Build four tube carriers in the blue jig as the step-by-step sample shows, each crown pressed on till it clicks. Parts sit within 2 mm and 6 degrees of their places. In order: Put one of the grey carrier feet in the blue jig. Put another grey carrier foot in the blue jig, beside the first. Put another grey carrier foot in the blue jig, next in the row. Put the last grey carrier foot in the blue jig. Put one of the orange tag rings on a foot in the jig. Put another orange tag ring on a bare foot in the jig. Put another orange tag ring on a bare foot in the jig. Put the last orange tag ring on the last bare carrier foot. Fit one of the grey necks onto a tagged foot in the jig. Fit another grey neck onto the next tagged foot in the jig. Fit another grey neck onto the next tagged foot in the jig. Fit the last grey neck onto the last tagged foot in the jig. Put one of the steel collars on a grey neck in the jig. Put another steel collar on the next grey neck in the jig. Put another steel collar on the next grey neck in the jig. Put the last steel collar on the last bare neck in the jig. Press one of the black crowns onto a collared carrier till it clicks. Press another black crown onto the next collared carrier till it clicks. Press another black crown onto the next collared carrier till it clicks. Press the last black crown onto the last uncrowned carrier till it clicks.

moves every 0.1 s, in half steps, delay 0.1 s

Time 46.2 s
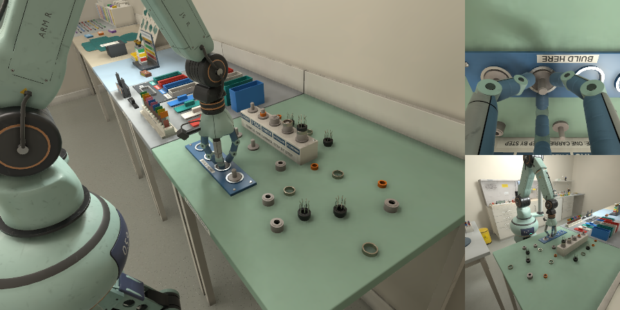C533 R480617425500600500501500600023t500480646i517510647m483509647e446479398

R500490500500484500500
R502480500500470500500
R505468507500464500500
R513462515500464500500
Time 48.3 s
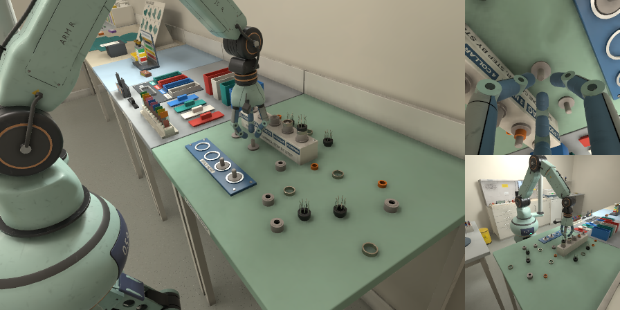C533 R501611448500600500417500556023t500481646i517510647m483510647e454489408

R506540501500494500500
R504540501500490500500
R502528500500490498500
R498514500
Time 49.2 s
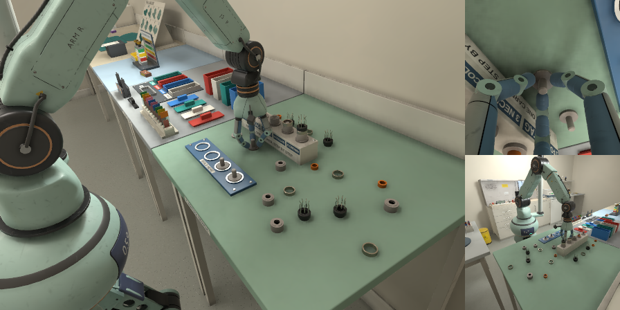C533 R502619448500600500414500551022t500481646i516510647m483509647e457493410

Rt500504500i495497499m505497499
Rt500505500i495497500m505497500
Rt500506500i495497500m505497500
Rt500501500i499499500m502500500
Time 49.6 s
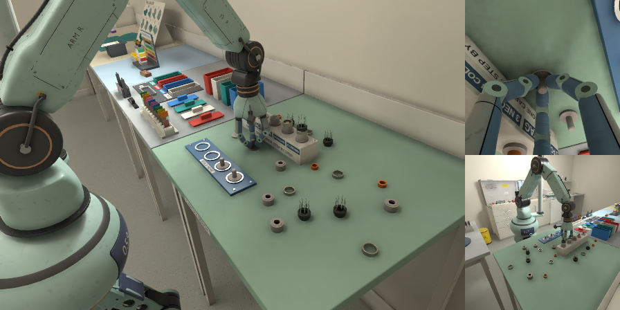C533 R502619448500600500414500551010t500486647i511507647m489506647e457493410

Rt500503498i495497496m506497496
Rt500506495i490494493m510495493
Rt500509495i488493492m512493492
R500498500500502500500m511494493
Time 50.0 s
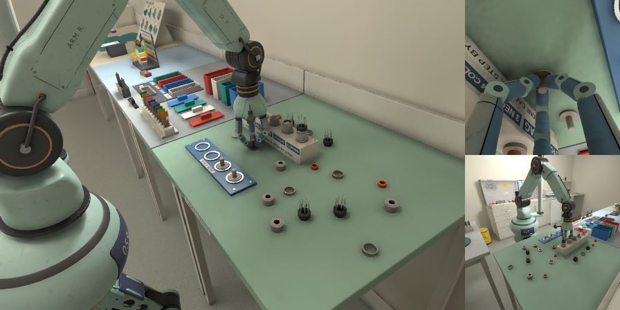C533 R502619448500600500414500551008t500487647i510506647m490505647e457493410

R500494500500514500500i489494494
R500488500500528500500
R492480498500534500500m510495494
R481476494500534500500
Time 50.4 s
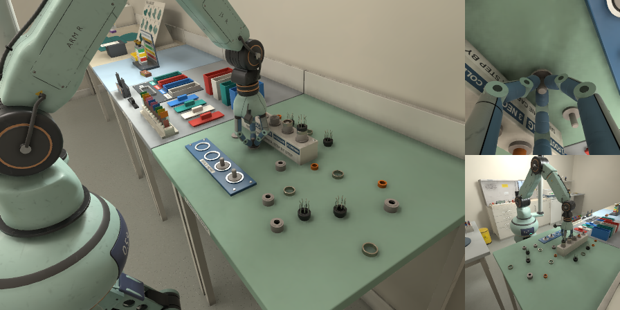C533 R502618448500600500420500560007t500488646i510505646m490505646e457492410

R467478490500534502500
R456484485500534502500
R450488484500534500500
R450492484500534500500
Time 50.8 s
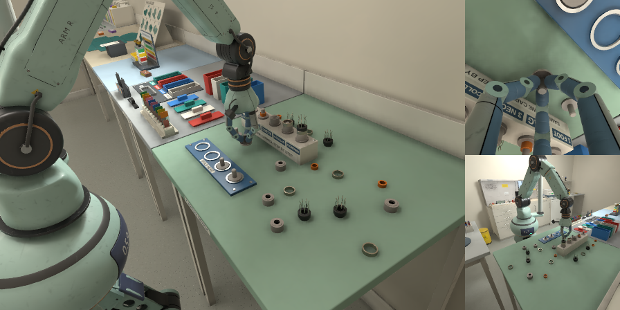C533 R496613446500600500438500578007t500488646i510505646m490505646e452487407

R450494484500534502500
R450496484500534502500
R448498484500534500500
R450498484500534500500
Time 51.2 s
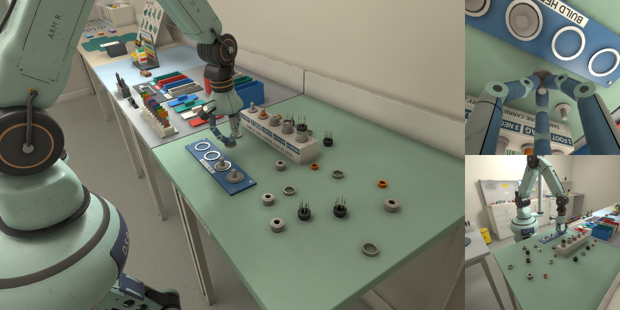C533 R484612443500600500461500592007t500488646i510505646m490505646e446482404

R456498487500534502500
R462500488500534502500
R471500490500534500500
R479500494500532500500
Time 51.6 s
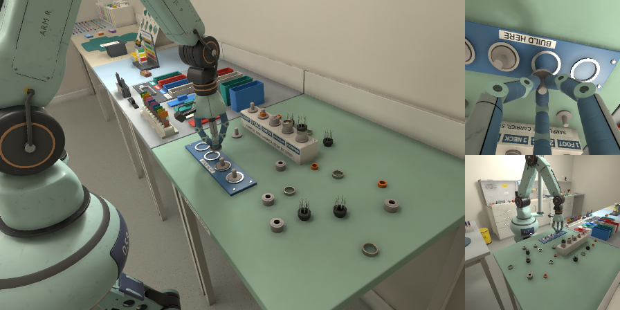C533 R474611440500600500486500599007t500488646i510505646m490505646e441478402

R489500496500520502500
hold
Ri488495493
hold
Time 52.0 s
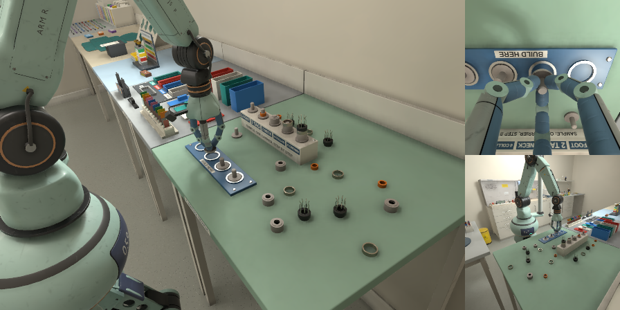C533 R472611439500600500501500600007t500488646i510505646m490505646e440477402

R500502502
R502516502
R504530503
R504530503
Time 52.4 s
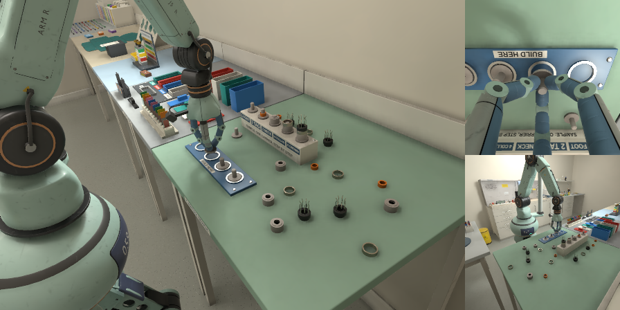C533 R472613439500600500501500600007t500488646i510506646m490505646e441478403

R500520500t500506498i492495496m508495496
R500510500t500502499i497498499m503498499
Rt500499500i501501500m499501501
R500502500t500497500i502502500m497502500
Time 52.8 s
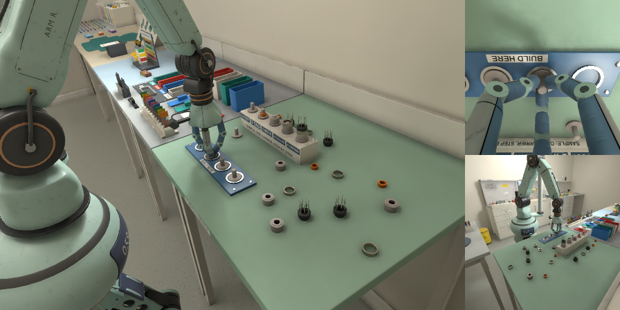C533 R472617439500600500501500600008t500488646i510506646m490505646e444481405

Rt500495500i504503500m495503500
Rt500493500i506504500m493504500
Rt500496500i505503500m495503500
hold
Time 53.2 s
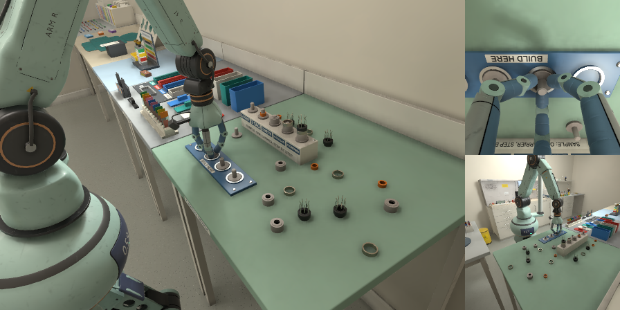C533 R472618439500600500501500600017t500483646i514508646m486508646e444481405

R500498500500502500500i501500500
R500490500500514500500
R502478500500528500500
R504466503500534500500
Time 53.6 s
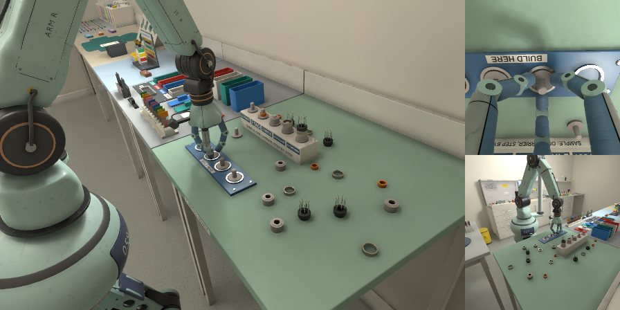C533 R472617439500600500505500600023t500481647i517510646m483509646e443480405

R504460509500534500500
R513462525500534500500
R523468539500534500500
R529482549500534500500
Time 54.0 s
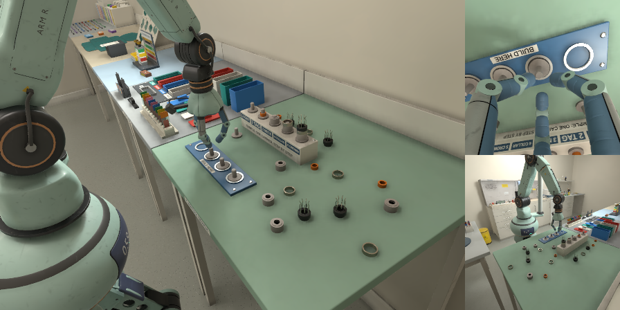C533 R474609442500600500531500595023t500481647i517510646m483509646e440477402

R533494551500534500500
R532502553502532500500
R532508553502534500500
R530512553500534500500
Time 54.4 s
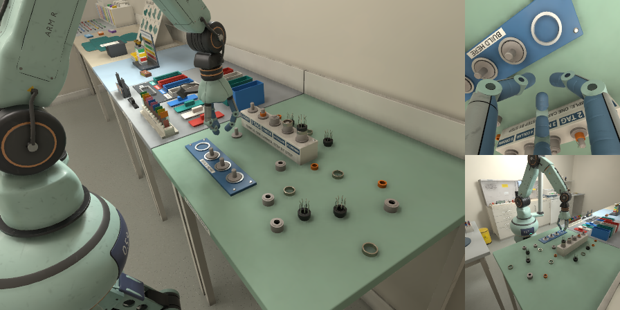C533 R481606453500600500554500584023t500481647i517510646m483509646e443481407

R531512551500534500500
R528512546500534498500
R525514540500534498500
R517512530502534500500
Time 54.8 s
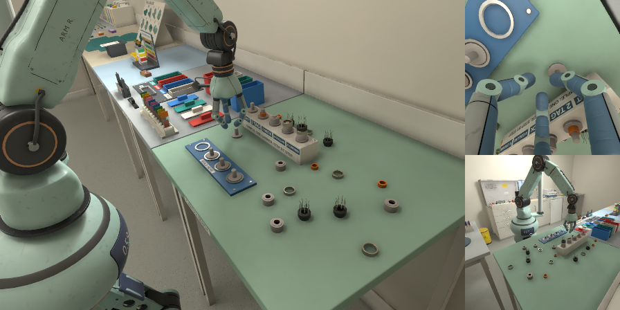C533 R487609464500600499574500567023t500481647i517510646m483509646e447488415

R512508521502530500500
R506504509500518498500
R502502502
hold
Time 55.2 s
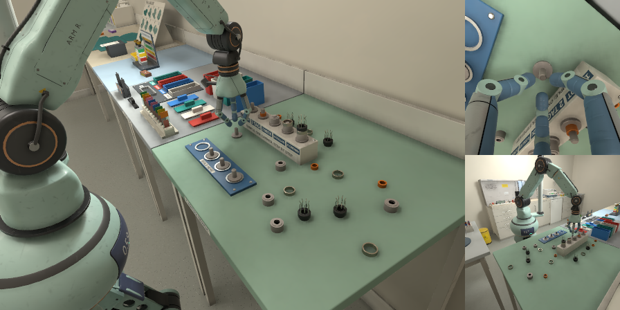C533 R490611469500600500587500550023t500481647i517510646m483509646e449491418

hold
R500520500
R500540498
R500540500
